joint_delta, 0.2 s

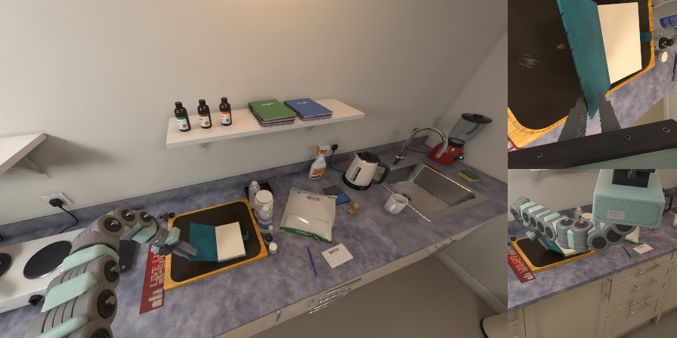R joints -97 28 25 0 -24 -33 12, 503 391 121, 20 -50 -85, 51 -68 52, 20. Torso joints 486. Base. Camera 299 31 845, 71 28 -64, 36 -93 0

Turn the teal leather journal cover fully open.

R464478495508506507543499 B500500500
